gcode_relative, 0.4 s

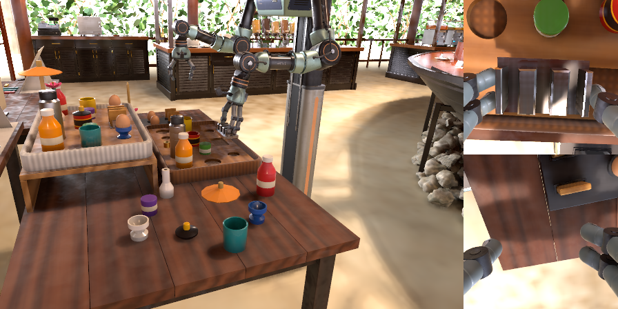R 454 -250 974, 0 0 -100, 99 -15 0, 69, tips 0 -44 145, 12 43 146, -12 43 146. L 438 344 891, 26 0 -97, 0 -100 0, 77, tips 0 49 146, 12 -44 147, -12 -44 147. Base. Camera 881 1457 1259, -36 -86 -37, -93 37 3

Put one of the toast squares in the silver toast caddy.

T1 G91 G1 X7.8 Y1.2 Z-15.2 A0.0 B0.0 C0.0 S68.1
T1 M100 (thumb) 0.0 1.2 0.0
T1 M100 (index) 0.0 -1.1 0.1
T1 M100 (middle) 0.0 -1.4 0.0
T2 G91 G1 X-2.1 Y-17.9 Z-1.4 A0.0 B0.0 C0.0 S61.8
